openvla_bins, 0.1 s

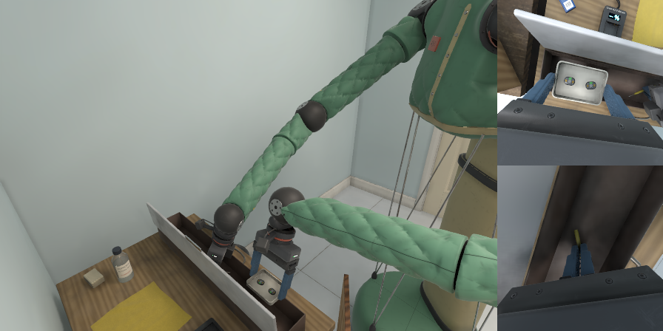R -116 331 925, -28 85 45, 22 -40 89, 4. L 48 293 715, -21 95 21, -67 -30 68, 89. Camera 1487, -6 -89 -45

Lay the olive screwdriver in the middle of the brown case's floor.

128 128 128 127 127 127 38 128 128 128 128 128 128 193
